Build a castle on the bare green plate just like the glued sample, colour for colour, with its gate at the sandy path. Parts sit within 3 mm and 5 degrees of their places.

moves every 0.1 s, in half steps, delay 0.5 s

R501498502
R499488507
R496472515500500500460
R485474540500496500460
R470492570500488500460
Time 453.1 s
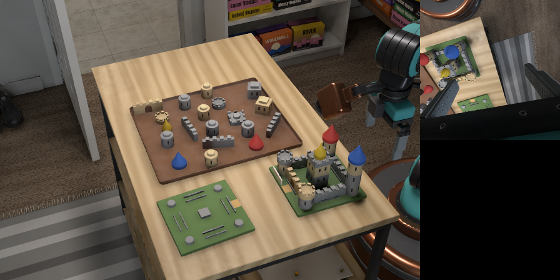C542 R590714486500600500527500404110

R458520599500480500460
R450542616500474500460
R448556621501472502500
R446562622501472502500
R446566622501472502500
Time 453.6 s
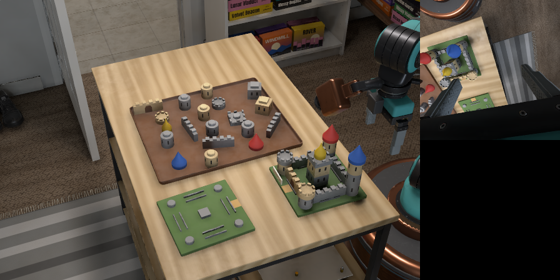C542 R588711489500600500528500404078

R445566623501472502500
R445566623501472502500
R445566623501472502500
R445566623501470502500
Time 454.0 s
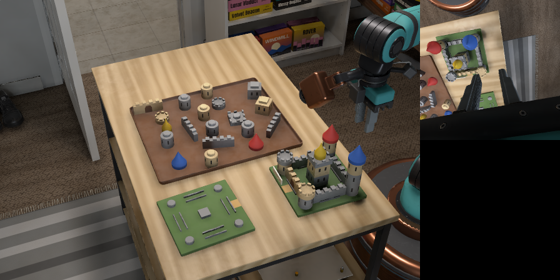C542 R580718506501600500540500409030

R445568623501470502500
R445568623501470502500
R445568623501472502500
R444566621503472501500
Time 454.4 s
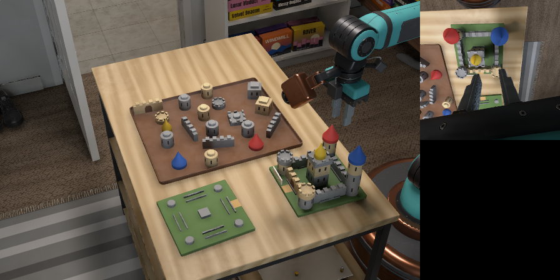C542 R571728524500600500554499416030

R444566621503472501500
R444566621503470501500
R446566622503470501500
R446568622501470502500
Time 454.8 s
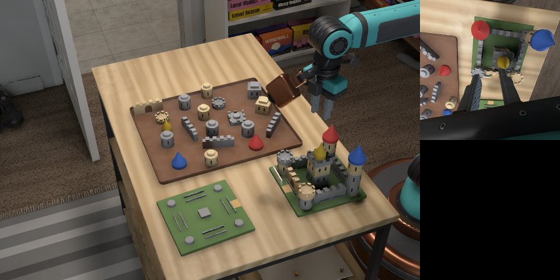C542 R562739543500600499566499425030

R446568622501472502500
R448572617501472502500
R450580609503472501500
R460582588503476501500
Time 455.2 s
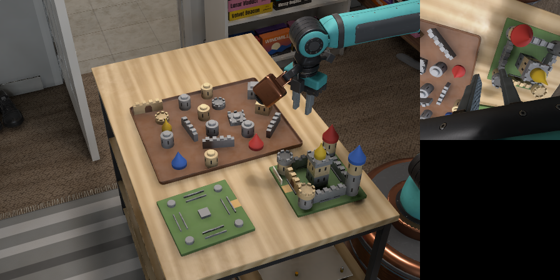C542 R553749561500600499577499436030

R473576562502480499500
R485558535
R494534516
R498514505501496502500
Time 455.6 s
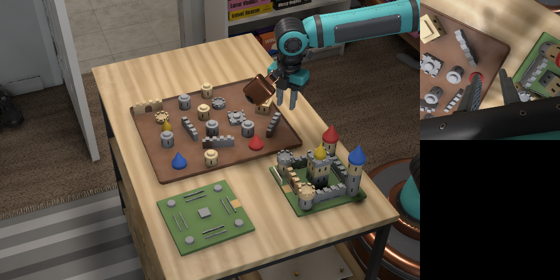C542 R545760579500600499586500449030

R500504500501498502500
R502500499
hold
hold
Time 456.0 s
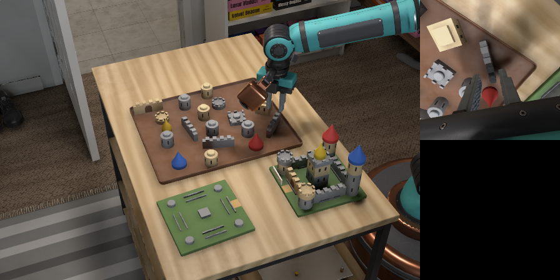C542 R540772589500600499591499458030

hold
hold
R504496498
R504494498
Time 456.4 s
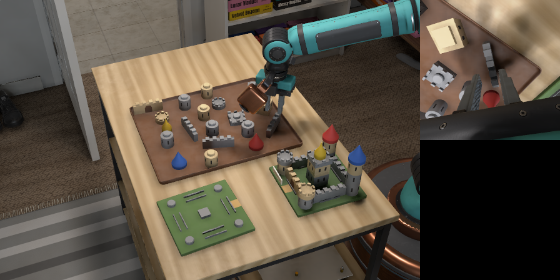C542 R540773590500600500591500459030

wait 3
R502500499
R503512497
R503528497
R502550495500502500500
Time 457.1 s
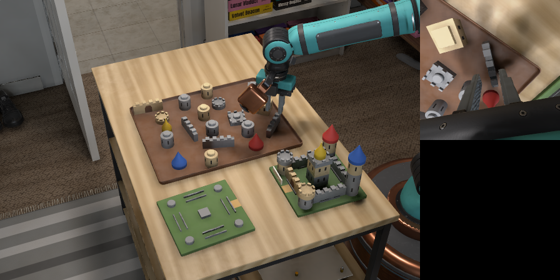C542 R540772590500600500591500459030

R503564497
R501564497
R504552498
R502532499
hold
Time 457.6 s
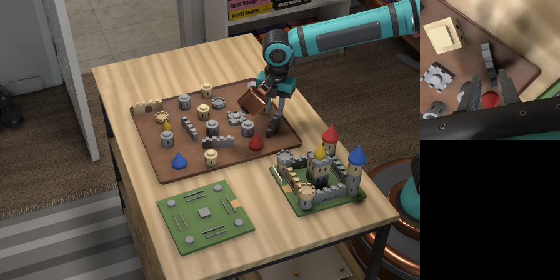C542 R540776589500600500591500459030

hold
R502500499500500500490
hold
hold
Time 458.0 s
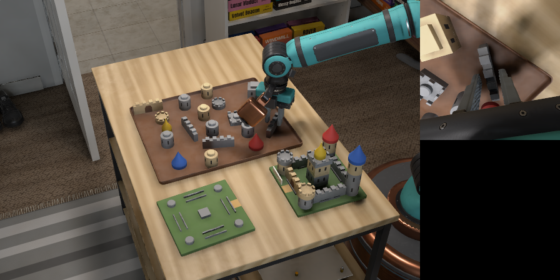C542 R540785589500600500591500458030

hold
R502498499500500500480
hold
hold
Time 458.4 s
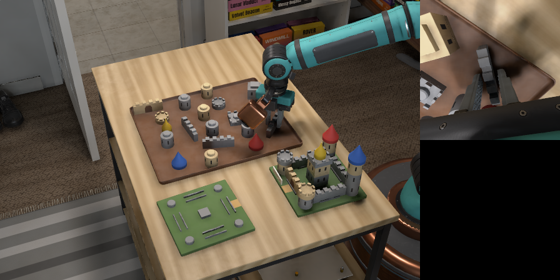C542 R540786589500600500591500458020

hold
hold
hold
R502478499
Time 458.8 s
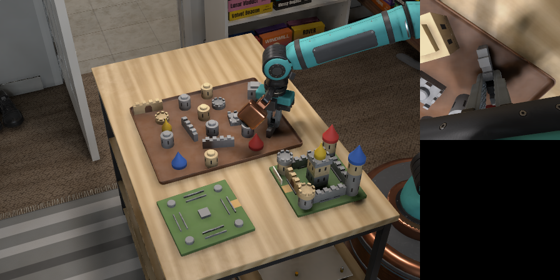C542 R540786589500600500591500458013

R500456496
R493426479500504500500
R483412455500508500500
R465424421500516500500
R453450394500520500500
R445476374500524500500
R441492364500526500500
R439498361498528501500
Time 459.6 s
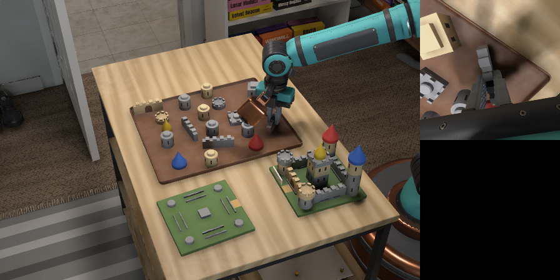C542 R539780587500600500591500458013

R439502361498528501500
R439504361498528501500
R439504361498528501500
R439504361498528501500
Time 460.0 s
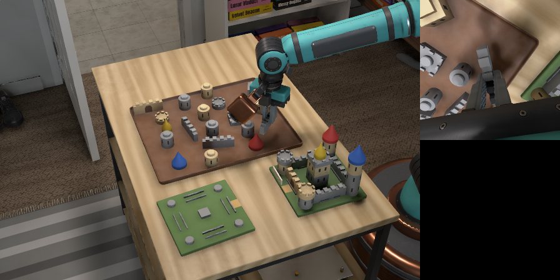C542 R532772572500600500585500448013

R439504361498528501500
R439504361498528501500
R439504361498528501500
R439502361500528500500
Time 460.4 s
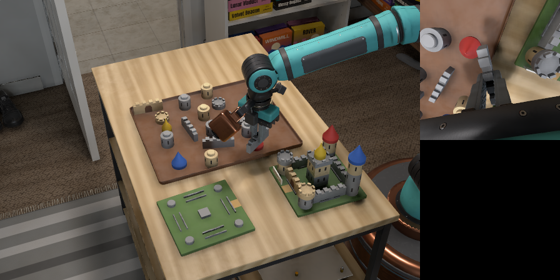C542 R523772550500600500577500436013

R437502362500528500500
R437502362500528500500
R438504363498528501500
R441506364498528501500
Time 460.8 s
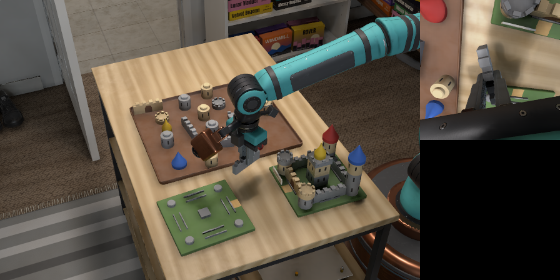C542 R513773528500600500566500425013

R444510372499526503500
R453518394498522501500
R465524419498516501500
R479520452498510501500
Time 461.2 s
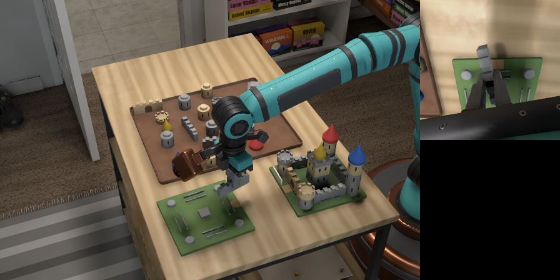C542 R503774507501600501554500416013

hold
hold
hold
hold
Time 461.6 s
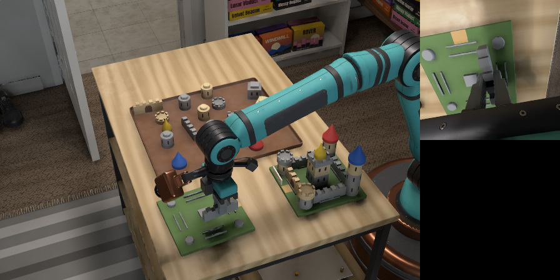C542 R495776487500600500542500409013

hold
hold
R502496504
hold
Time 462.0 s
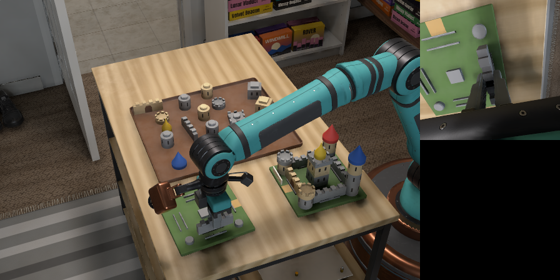C542 R493778483500600500539500408013

hold
R498510505
R499524507
R498534505
R500532504
R499522503
R501512502500500500513
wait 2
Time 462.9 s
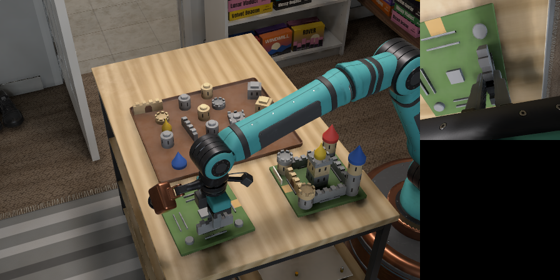C542 R492780483500600500539500408013

hold
R502494504
R502478504
R501458508
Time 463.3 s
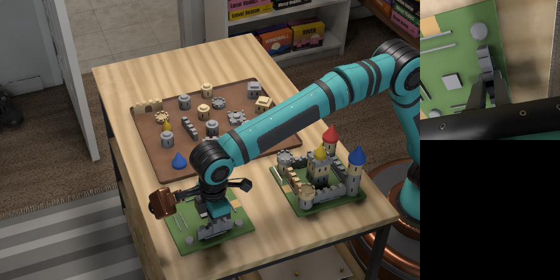C542 R492784483500600500539500408026

R502432525500502500500
R504418549500504500504
R506428583500508500500
R508450612500512500500
R510474631500514500500
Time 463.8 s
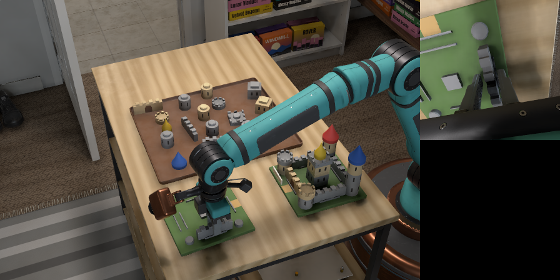C542 R492783484500600500539500408026

R510486642500516500500
R510494642500516500500
R509496645500516500500
R509498645503514501500
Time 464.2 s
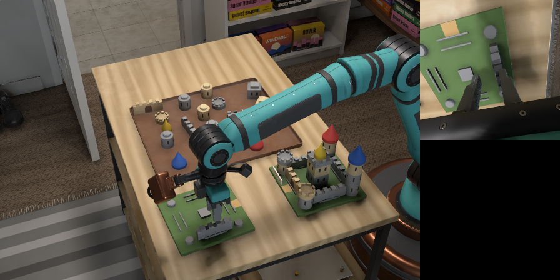C542 R493773491500600500536500407030

R509496645503514501500
R510498642503514501500
R510498642500516500500
R510498642500516500500
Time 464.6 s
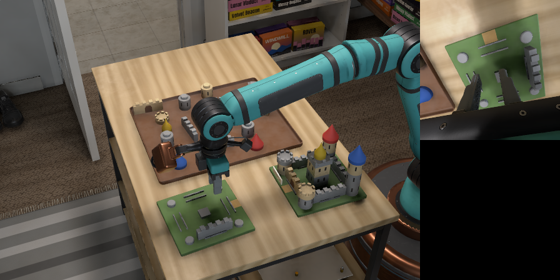C542 R494771513500600499528499404030

R510498642500516500500
R511500639502514499500
R510504633503514501500
R509514610503512501500
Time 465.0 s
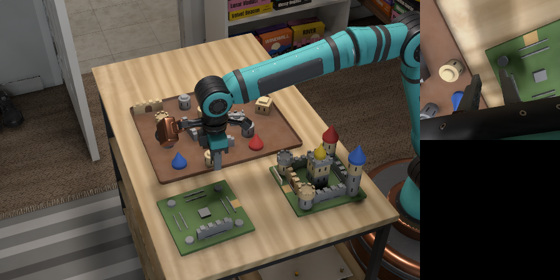C542 R494771535500600500521500402030

R508520582
R506516548
R503510523502502499500
hold
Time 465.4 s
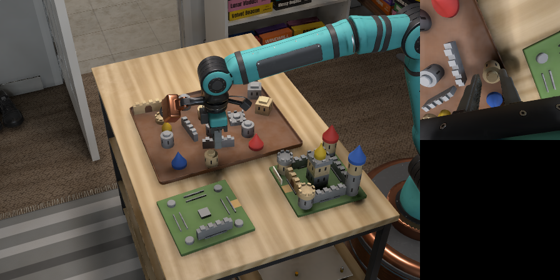C542 R495771557500600499512499401030

hold
hold
hold
hold
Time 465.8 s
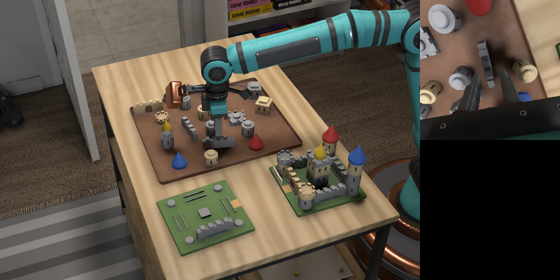C542 R496774570500600500508500400030

hold
R503498497
hold
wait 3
R501510497
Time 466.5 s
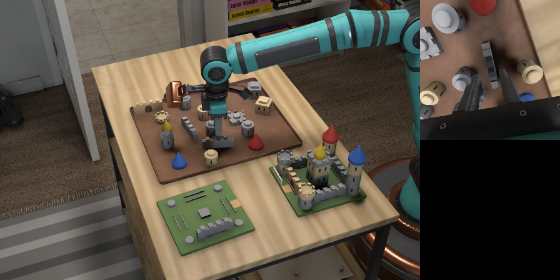C542 R496774570500600500507500400030

R501524497
R501542497
R501554497
R502554499
R502546499
R502528499
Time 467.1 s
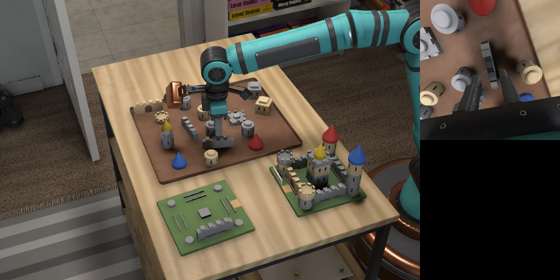C542 R496775570500600500508500400030

hold
hold
R502498499498500501490
hold
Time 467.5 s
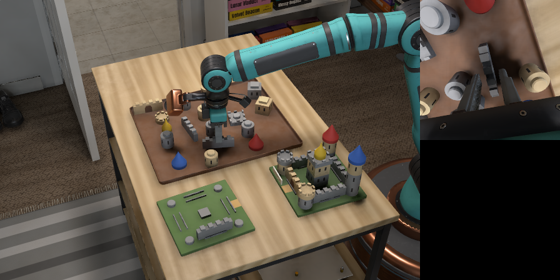C542 R496783570500600500508500400030

R502498499
hold
hold
R502498499500500500480
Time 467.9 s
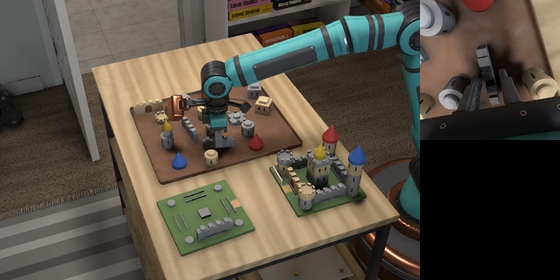C542 R496786569500600500508500400030

hold
hold
hold
hold
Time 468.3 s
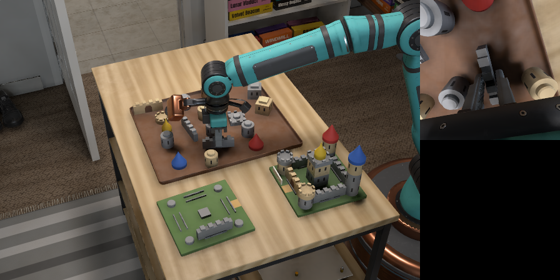C542 R496786569500600499507499400020

hold
R502482499
R502460499
R500430491
R495410478
R486412447500492500500
R475430417500486500500
R465462391500480500500
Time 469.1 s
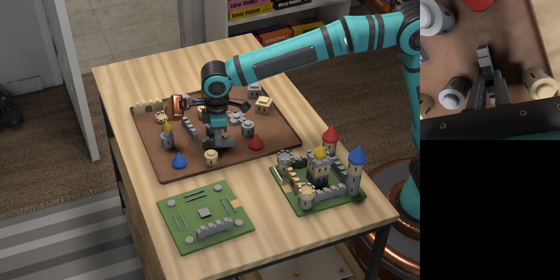C542 R496784569500600499507499400013

R461486377500480500500
R459502372500478500500
R460506369500478500500
R459508367500478500500
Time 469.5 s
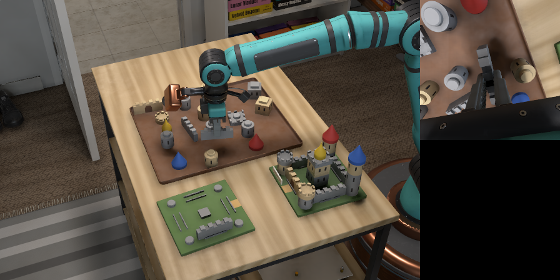C542 R494772564500600500510500401013

R459510367498478501500
R462516373498478501500
R464522383498480501500
R472528405498484501500
